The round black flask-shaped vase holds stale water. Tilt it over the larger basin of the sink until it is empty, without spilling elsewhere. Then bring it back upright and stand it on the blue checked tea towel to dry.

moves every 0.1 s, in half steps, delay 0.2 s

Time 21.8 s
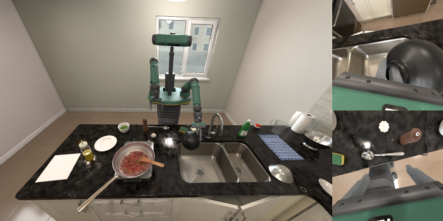C533 R482683542500600500400500501110e472568604 L581694432507579439404522517011e575603544

L511522487485474527500
L509518488483476525500
L510516491481476525500
L504512494479478527500
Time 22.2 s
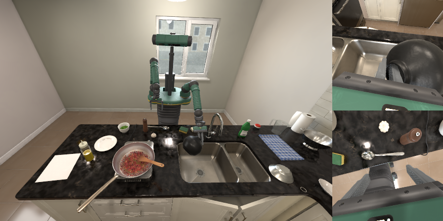C533 R482683542500600500400500501110e472568604 L584700429508574433400508498011e574608541

L502508496477480527500
L500502498475480525500
L498500502475482525500
L496498502473484525500
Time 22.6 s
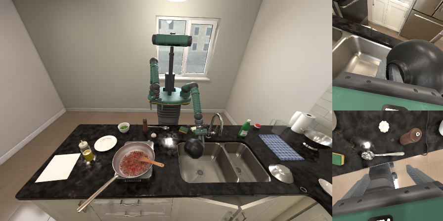C533 R482683542500600500400500501110e472568604 L586705426508565424402490482011e573612539

L498496502471484526500
L498496502471486526500
L498496500469488526500e517530489
L498494500469490524500
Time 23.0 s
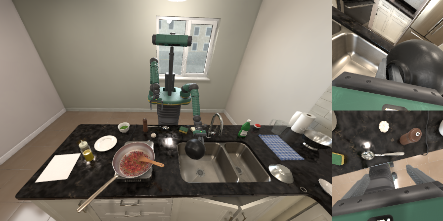C533 R482683542500600500400500501110e472568604 L586706425508549413409468473011e576615538

L496492502469492520500
L498490502471494520500
L496490502473496519500
L500488502475496517500
